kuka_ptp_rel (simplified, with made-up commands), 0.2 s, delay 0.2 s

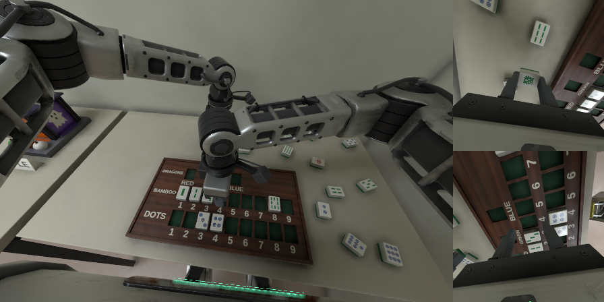R joints 84 9 -94 114 82 -88 19, 290 34 70, 0 0 -100, -100 7 0, 56. L joints 101 15 -115 80 -75 71 -28, 492 54 72, 0 0 -100, -100 -3 0, 39. Torso joints 373. Base. Head 5 50. Camera 117 7 441, 64 5 -77, 9 -100 0

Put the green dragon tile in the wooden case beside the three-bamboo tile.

R: PTP_REL {A1 0.01, A2 10.06, A3 -0.34, A4 6.66, A5 -0.73, A6 0.37, A7 -2.70}
L: PTP_REL {A1 1.27, A2 2.22, A3 -0.38, A4 6.61, A5 -1.46, A6 -1.01, A7 3.77}
L: GRIP(29.8)
